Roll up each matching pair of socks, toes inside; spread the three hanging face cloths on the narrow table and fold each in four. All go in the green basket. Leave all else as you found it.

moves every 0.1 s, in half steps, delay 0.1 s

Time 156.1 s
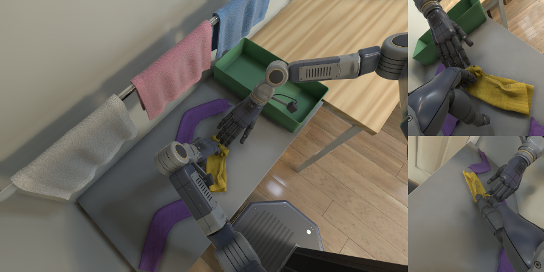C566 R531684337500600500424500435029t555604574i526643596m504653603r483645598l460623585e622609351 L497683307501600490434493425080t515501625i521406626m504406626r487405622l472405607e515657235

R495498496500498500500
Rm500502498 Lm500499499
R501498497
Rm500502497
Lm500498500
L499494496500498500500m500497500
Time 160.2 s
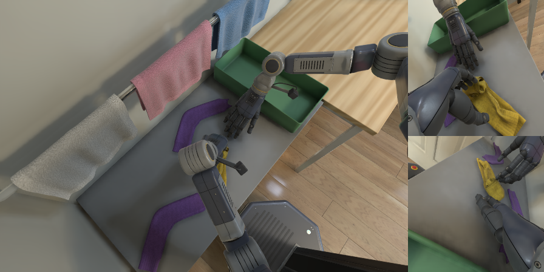C566 R539689352506600506432508427029t555604574i526643597m504653602r483645598l460623585e622610351 L506673308499598482459483411071t515495625i521410626m504409625r487411622l472410609e520658236

R523496513498504501500 L504498527487522509500t500497500i500501500
R521498510 L506500530487522509500t500499500i500502500m500502500r500502500l500501501
R521498510498502501500 L509502530487522509500t500497500
R518498509499504503500 L511502531487522509500t500499500i500502500m500502500l500502501
R517498508 L513506530490520510500t500497500m500501500r500501500l500501500
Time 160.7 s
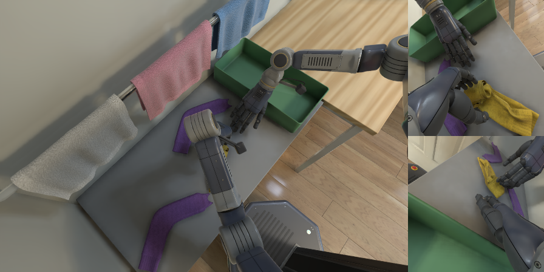C566 R545689355504600505430506429029t555604574i526643597m504653602r483645598l460623585e627611350 L508674316486594470443467425067t515494625i521412626m504411625r487411622l472410609e517649248

R515496507498502501500 L514510527490520510500t500499500i500502500m500503500r500502500l500501500
R513496505 L514518527488520511500t500497500m500501500
R511498505 L512526525491518511500t500500499m500502500
R505498504 L507530514494512509500t500496500i500502500
Rt502500500 L501528502496508505500t500499500i500502500m500502500r500502500l500502500
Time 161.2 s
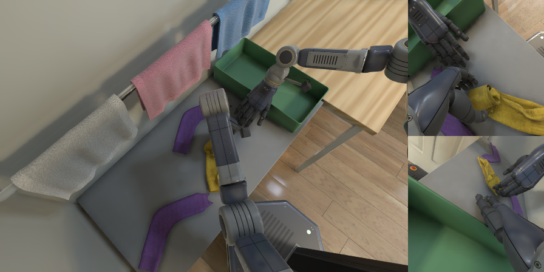C566 R548689358503600504429505430029t555604574i526643597m504653602r483645598l460623585e630611349 L510680323471589464435454439062t515491624i521414626m504414625r487413622l472411609e517642256

L498520497t500496500
Rt500501500 L498512497500502500500t500499500i500503500m500503500r500503500l500503500
L498506497t500497500i500501500m500501500r500503500l500502500
Rt499500500 L498502497499500503500t500492500i500504500m500502500r500505500l500504500
Rt501500500 L497500495t499500500i500501500m500500501r500506500l500505500
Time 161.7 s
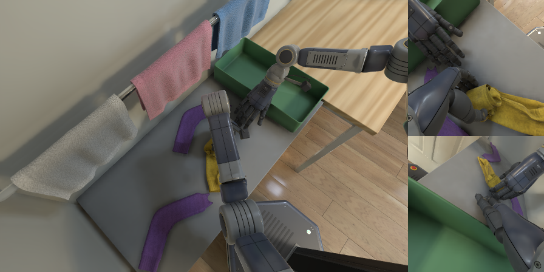C566 R548688358504600504429505430029t556604574i526643597m504653602r483645598l460623585e630611349 L509683323469587463435452441052t515485624i521418626m504416625r487418622l472417609e517642256

Rt499500500 Lt500496500i500503500m500502500
L499500496t500492499i500506500m500504500r500504500l500504500
L499500496t501487498i500507499m500505499
L498500494498500501500t501488498i500507499m500505499r500503500l500503500
L498500494t500491498i500507499m500506499r500505500l500504500
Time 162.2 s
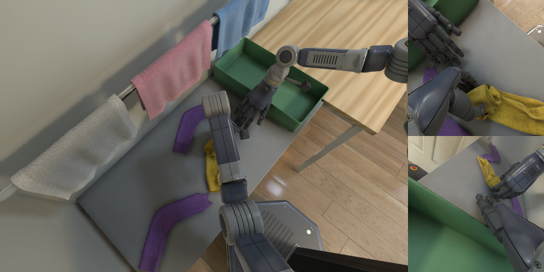C566 R548688358504600504429505430029t555604574i526643596m504653602r483645598l460623585e629611349 L509683323468587463435451442036t516474623i521425625m504421625r487423622l472422609e517643255

L498502497498500501500m500505500r500505500l500505500
Rt499500500 L498502497499500503500t500495500i500505500m500505500r500505500l500505500
Rt501500500 L499500496499500503500t500496500i500504500m500504500r500504500l500504500
L499500496498500501500t500496500i500504500m500504500r500504500l500503500
L499500496498500501500t500496500i500504500m500504500r500504500l500504500
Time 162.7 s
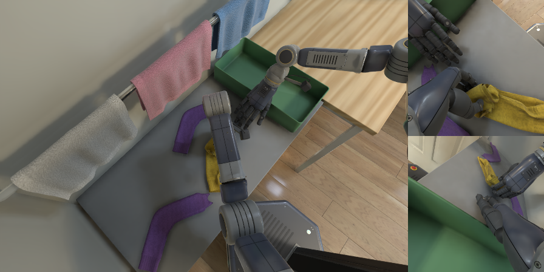C566 R548688358504600504429505430029t556604574i526643597m504653602r483645598l460623585e629611349 L508684322467586461436449442021t516467622i521433625m504429624r487431622l472429609e517642256

Lt500496500i500504500m500504500r500504500l500504500
Lt500496499i500504499m500504499r500504500l500504500
L498500497498500501500t500496499i500504499m500504500r500504500l500504500
Lt500496499
L501498497m500502500
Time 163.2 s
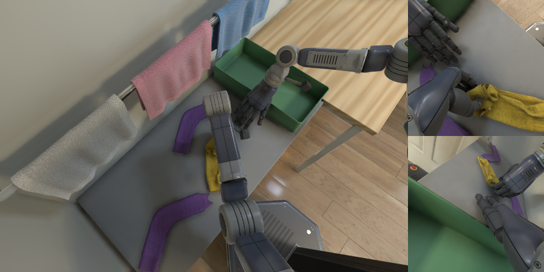C566 R548688358504600504429505430029t556604574i526643596m504653602r483645598l460623585e630611349 L508684322466585460436448443011t516462622i521437624m504435624r487437622l472435609e517642256

L502498499i500503500m500502500r500502499l500502500
Lt500497499m500502500
Lt500496499m500502500r500502500l500502500
Li500504499m500502500r500502500
Lt500496499l501502500
Lt500496499m500502500r500502500
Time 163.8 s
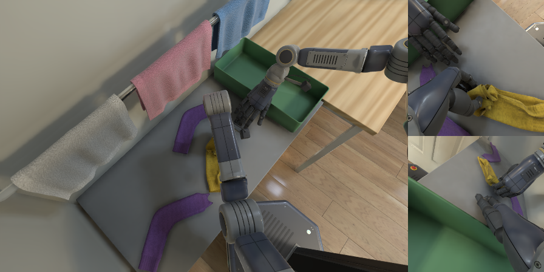C566 R548688358504600504429505430029t556604574i526643597m504653602r483645598l460623585e630611349 L508684322466585460436448443008t516461622i521439624m504437625r487440621l472438609e517642256

hold
L501498497502500499500t500498500i500503500l500501500
L501496497505500497500t500499500i500502500r500501500
L499494496508498494500t500500501l500501500
L498490497512498492500t500501501i500501500r500502500l500501500
L498488497517498489500t499501501l500501500
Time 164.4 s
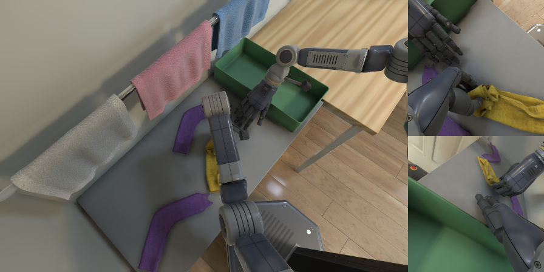C566 R548688358504600504429505430029t556604574i526643597m504653602r483645598l460623585e630611349 L508684322469588464435453440009t516463623i521439625m504438625r487441622l473439609e517644254

L499486496521498485500t499501500l500502500
L498486494523498484500r500501500
L498486494525498483500t500501500
L498488494525496483500
L498488494525496483500
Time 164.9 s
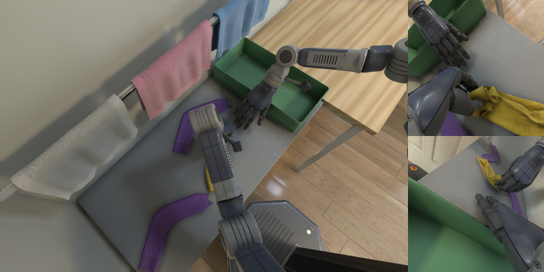C566 R548688358504600504429505430029t556604574i526643597m504653602r483645598l460623585e630611349 L508680322485598486432479430011t515465624i521439625m504438625r487443622l473442609e517651246

L498488494525496483500
L496490491524496486500t500501500
L496492491524496486500
L496492491525496483500
L495492489525496483500i500499500
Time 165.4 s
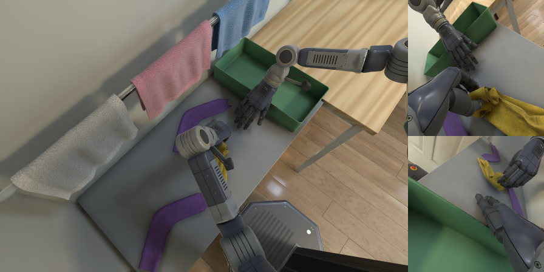C566 R548688358504600504429505430029t556604574i526643597m504653602r483645598l460623585e629611349 L508678322498600507433504426012t515466624i521439625m504438625r487443622l473442609e519657237

L495492489526496485500
L498494489526498485500
L498494489524498486500
L496494491524496486500
L498496489526496485500
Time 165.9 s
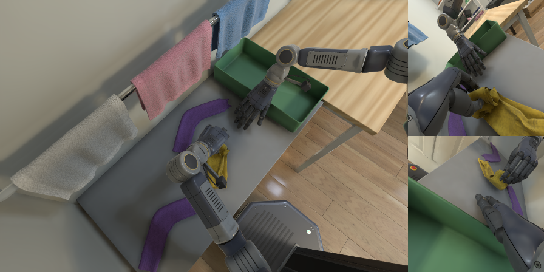C566 R548688358504600504429505430029t556604574i526643597m504653602r483645598l460623585e629611349 L508676320511594531438531428013t515466624i521438625m504438625r487443622l473442609e523662228

L497498488526496485500
L497498488527496486500
L497498488527496486500
L497500488524496486500
L497500488524496486500
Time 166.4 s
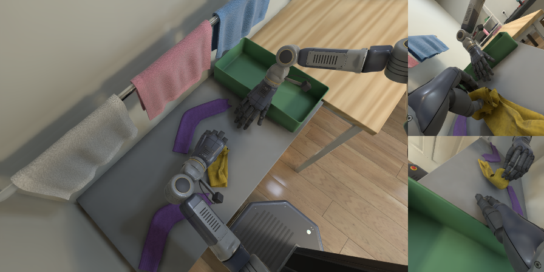C566 R548688358504600504429505430029t556604574i526643596m504653602r483645598l460623585e629611349 L507675318523579556447559438013t515466624i521438625m504438625r487443622l473442609e527664219

L497500488524496489500
L496500491520498491500
L497500492516498491500
L500500493510498493500
L501500494505500497500
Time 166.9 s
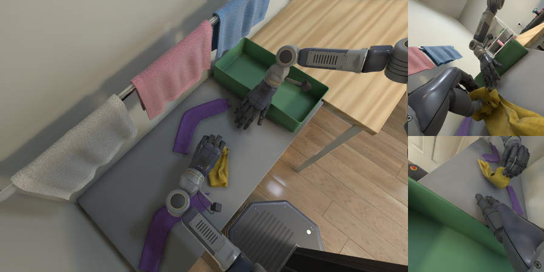C566 R548688358504600504429505430029t556604574i526643597m504653602r483645598l460623585e629611349 L506675317527567569454572448013t515466624i521438625m504438625r487443622l473442609e530665215

L501498497
hold
hold
hold
L499500496
L500502493503500501500
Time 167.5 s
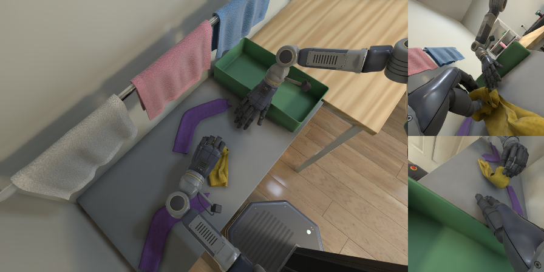C566 R548688358504600504429505430029t556604574i526643597m504653602r483645598l460623585e629611349 L506674317528566570455573449013t515466624i521438625m504438625r487443622l473442609e530665215

L499502488504500499500
L498502487503500498500
L497506485503500498500
L497506485505500497500
L497506485
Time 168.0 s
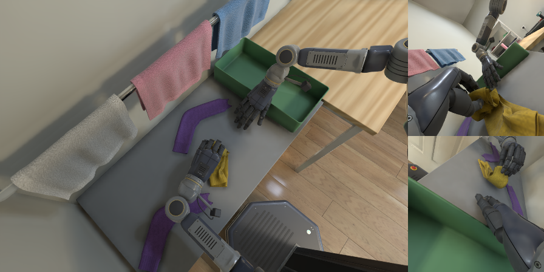C566 R548688358504600504429505430029t556604574i526643597m504653602r483645598l460623585e629611349 L506676314529563573456576452013t515466624i521438625m504439625r487443622l473442609e531666213

L497508485
L497510485
L498510487
L499510488498500501500
L498510489497500502500
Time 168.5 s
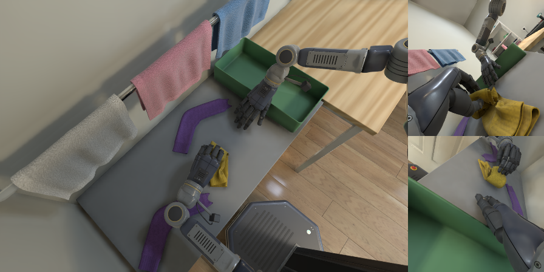C566 R548688358504600504429505430029t556604574i526643597m504653602r483645598l460623585e629611349 L505679311529563572456576452013t515466624i521438625m504439625r487443622l473442609e532666212

L499508491493500505500
L500508493492500506500
L499506496492500503500
L501504497494500502500
hold
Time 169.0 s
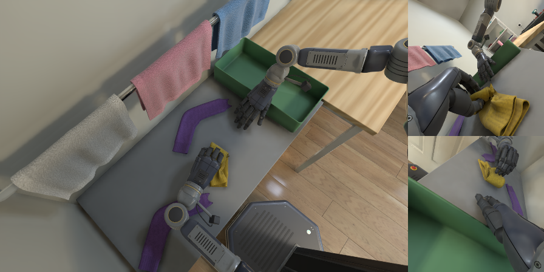C566 R548688358504600504429505430029t556604574i526643597m504653602r483645598l460623585e629611349 L505681309527568568454571447013t515466624i521438625m504439625r487443622l473442609e532666211

L501500497
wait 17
L501498497497498499500m500500501
L501498497492496498500t500502500i500499500m500499500r500497500l500497500
L502498496488492496500t500504500i500498500m500497500r500493500l500493500
L501498494482490495500t500506500i500496500m500495500r500491500l500490500
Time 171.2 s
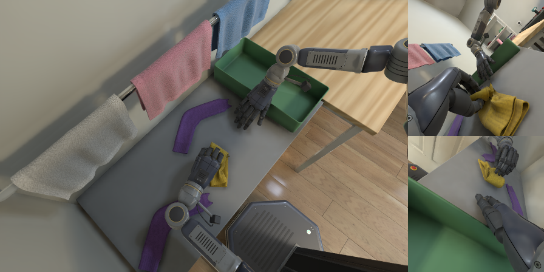C566 R548688358504600504429505430029t556604574i526643597m504653602r483645598l460623585e629611349 L505681309525572565457568441015t515468624i521437625m504438625r487440622l473439609e532666210

L500496493478488496500i500496500r500492500l500492500
L500494493477488494500t500505500i500496500m500496500r500494500l500494500
L501496494476488493500i500497500m500497500
L499496496474486494500t500504500i500496500m500496500r500496500l500496500
L498496494476490497500
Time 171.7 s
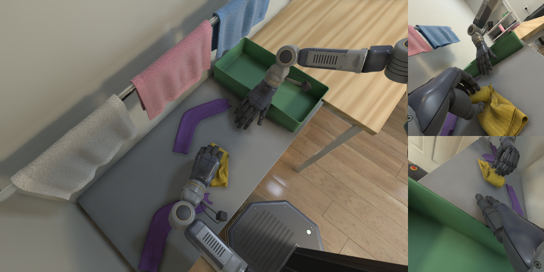C566 R548688358504600504429505430029t556604574i526643597m504653602r483645598l460623585e629611349 L505681308524583551467556424027t515474624i521432625m504432625r487431622l472430609e533666209

L500496493479494502500t500505500i500496500m500496500r500496500l500495500
L500496493481496504500r500497500
L498494494482498505500t500505500i500496500m500496500r500496500l500496500
L498494494483500507500i500497500m500497500r500497500l500497500
L498496494481500508500t500504500i500496500m500496500r500496500l500496500
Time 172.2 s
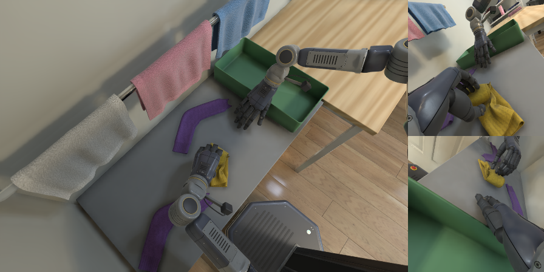C566 R548688358504600504429505430029t556604574i526643597m504653602r483645598l460623585e629611349 L504680306519592535470539413039t515480624i521426625m504426625r487426622l472424609e532666212

L498496494481500508500t500503500i500496500m500497500r500496500
L498494494483500507500t500504500i500496500m500496500r500496500l500496500
L501492497483502507500t500504500i500496500m500496500r500496500l500497500
L502492499480502506500t500504500i500497500m500496500r500497500l500496500
L501488502478500507500t500504500i500496500m500496500r500496500l500497500
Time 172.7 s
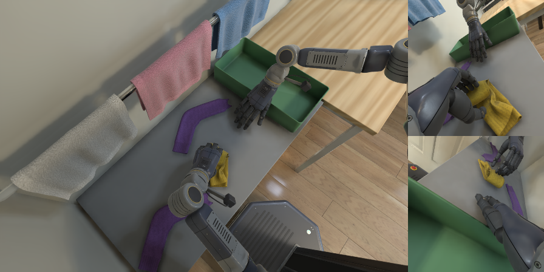C566 R548688358504600504429505430029t556604574i526643597m504653602r483645598l460623585e629611349 L504679304513598518468521408050t515485624i521421625m504420625r487420622l472418609e528665218

L501482502478502507500t500504500m500497500l500497500
L501478502478502507500t500504500i500496500m500496500r500496500l500497500
L501476502477502509500i500497500l500497500
L502480506475502510500t501503500i500496500m500497500r500496500l501499500
L502484511475502510500t501503500m500497500l501497500e489480551
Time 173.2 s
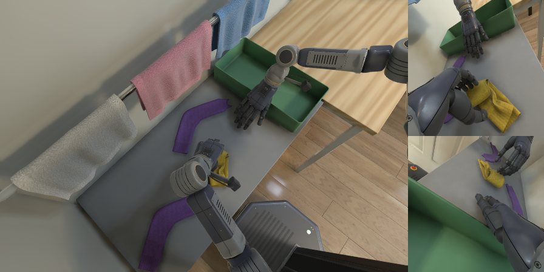C566 R548688358504600504429505430029t556604574i526643596m504653602r483645598l460623585e629611349 L504674305506600495466498406060t514491624i521416625m504415625r487415622l472413609e523661229

L506490515478502510500l501498500
L508492519480502509500t500502500i500498500r501498500
L507494517485502506500l500499500
L503496512491502504500r500499500
L503498505
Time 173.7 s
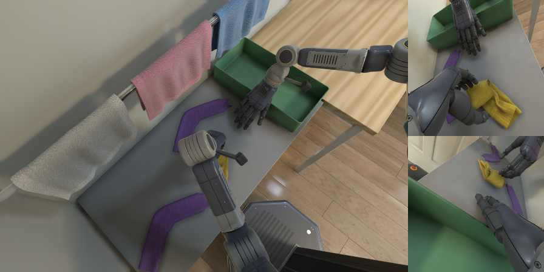C566 R548689358504600504429505430029t556604574i526643597m504653602r483645598l460623585e630611349 L505672309498597476465477409066t515494624i521412625m504413625r488412622l473410609e521656240

Rt499500500 L502498499498500501500
hold
hold
L501500504498500501500
L501502512494502502500t500501500m500499500
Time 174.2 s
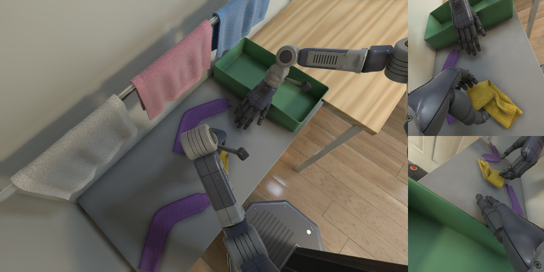C566 R548688358504600504429505430029t555604574i526643597m504653602r483645598l460623585e629611349 L505672309497597474465475410066t515494624i521412625m504413625r487412622l473410609e520655241

L502506518489504505500
L502510521484504509500r500499500l500499500
L505518521481506508500
Rt499500500 L506526520481508508500
L505530514484506509500
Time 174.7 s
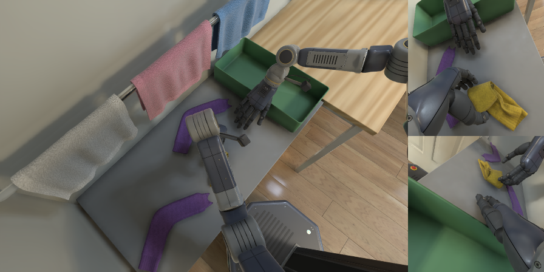C566 R548689358504600504429505430029t555604574i526643596m504653602r483645598l460623585e630611349 L506676315490591459463458417067t515494624i521412625m504412625r487411622l473409609e519649249

Rt499501500 L503530505488504508500
L502524499493502505500
L500516493t500498500i500501500r500503500l500503501
Rt501500500 L499510491t500493500i500503500m500501500
L498506494500498500500t500496500i500504500m500503500l500504500
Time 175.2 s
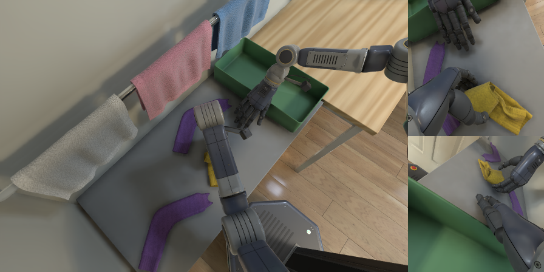C566 R548688358504600504429505430028t554605574i526643596m504653602r483645598l460623585e630611349 L506682316486587454463452421066t515494624i521412625m504412625r487412622l473410609e519649250

L498500497t500496500m500502500r500506500l500506500
Rt501500500 L498500494t500492500i500505500m500503500r500507500l500506500
Lt500487500i499507500m500504500
L498500494500498500500t500487499i499507500m500505500r500504500l500503500
L498500494t501489499i500507500m500506500r500504500l500504500
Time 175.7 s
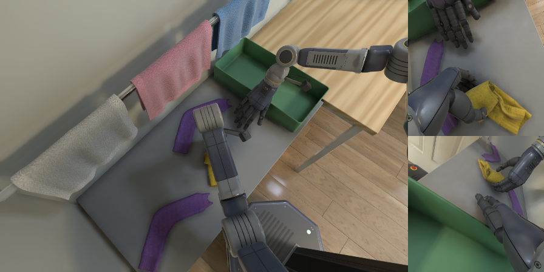C566 R548688358504600504429505430029t557604574i526643597m504653602r483645598l460623585e630611349 L505683315486587453464452420047t515481624i521420625m504417625r487420622l473418609e519649249

Rt498500501 L498502494t501491499i500507500m500507500r500506500l500506500
L498502494500498500500i500506499m500506499r500506500l500506500
L498500494i500505499m500505499r500506500l500506500
L500500493498498501500t499499500m500504500r500506500l500505500
Rt501500500 L500500493498498501500i500502500l500504500
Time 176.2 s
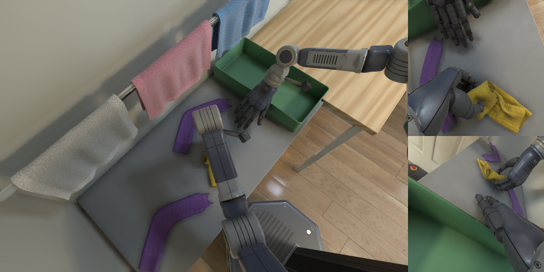C566 R548688358504600504429505430029t555604575i526643596m504653602r483645598l460623585e630611349 L505683314487587453465451420028t516471623i521429624m504425624r487428622l472427609e519650248

L498500494500498500500r500503500
L498500494500498500500t500498500i500502500m500502500r500502500l500502500
L499500496t501494499i500505500m500504500r500502500l500502500
L501500497498498501500t501493498r500502500l500502500
Lt500493498i500505499m500504499r500502500l500502500
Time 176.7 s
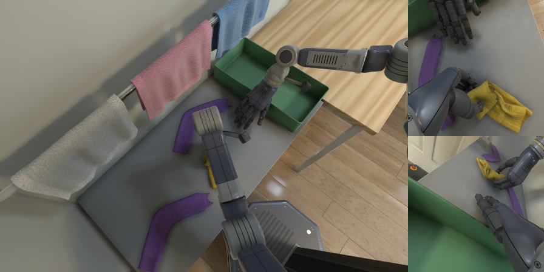C566 R548688358504600504429505430029t556604575i526643597m504653602r483645598l460623585e630611349 L505684313487586451467450420021t516468623i521433625m504430625r487433622l472431609e519650248

L501500497500498500500t500494498i500505499m500503499r500503500l500503500
Lt500495499
L498498497500498500500m500502500
Lt501495499m500502500r500501500l500501500
L499498498500498500500i500504499m500502500r500501500l500501500
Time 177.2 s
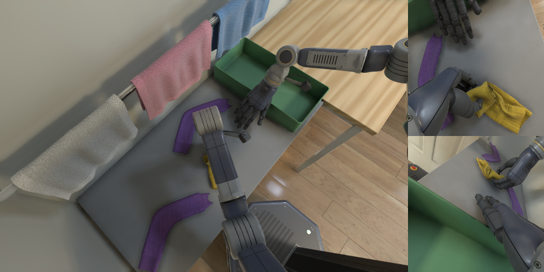C566 R548688358504600504429505430029t556604575i526643597m504653602r483645598l460623585e630611349 L505684313488586451468450420015t515465622i521436624m504433624r487436622l472434610e519650248

Lm500502500r500502500l500502500
L501500497t500495499m500502500
hold
Lt500496499r500501500l500501500
Lt501497500i500503500r500501500
L501498497502500499500t501500500i500502500
L501496497506500498500t500501500i500501500r500501500l500501500
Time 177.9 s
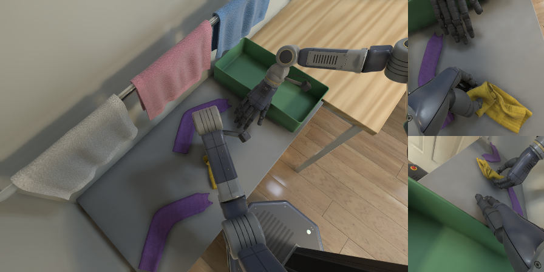C566 R548688358504600504429505430029t556604575i526643597m504653602r483645598l460623585e630611349 L505684313488586451469450419014t515464623i521436625m504435625r487438622l472436609e519650248

L499494496511498498500t500501500i500501500r500502500
L499492496516498499500t500501500
L499492496522498497500
L499490496525498495500t500501501i500501500m500500501
L498490494527498494500
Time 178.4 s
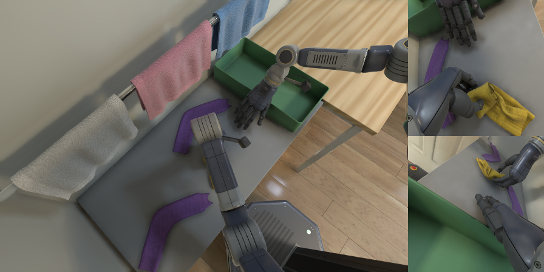C566 R548688358504600504429505430029t556604575i526643596m504653602r483645598l460623585e630611349 L505682313491593464469463412017t515468623i521436625m504435624r487440622l472437609e520655241

L498490494528498495500i500500501
L500490493530498494500l500501500
L500490493530498494500i500501500r500501500l500502500
L499492491528498495500m500501500
L499492491528498495500
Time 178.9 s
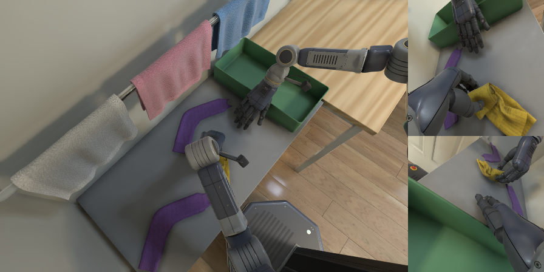C566 R548688358504600504429505430029t556604575i526643597m504653602r483645598l460623585e630611349 L505680313496600491470490405019t515469624i521436626m504435626r487441622l472439609e524661230

L500492493528496495500r500501500
L499494491528496495500i500501500
L499494488528498495500
L499494488528498495500
L500496490528498495500
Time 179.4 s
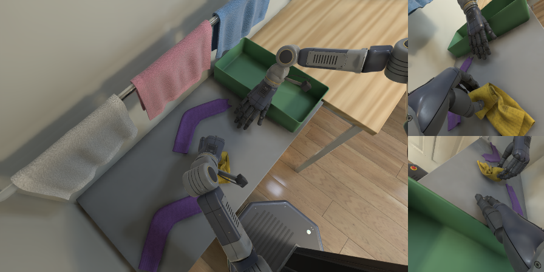C566 R548688358504600504429505430029t556604575i526643597m504653602r483645598l460623585e629611349 L504678312500598518472518406018t515469624i521436626m504435626r487442622l472439609e529665217

L500496490529498497500t500498500
L499496488529498497500
L501498487528498495500m500501500l501501500
L501500487528498495500i500502500r500501500
L501500487529498497500
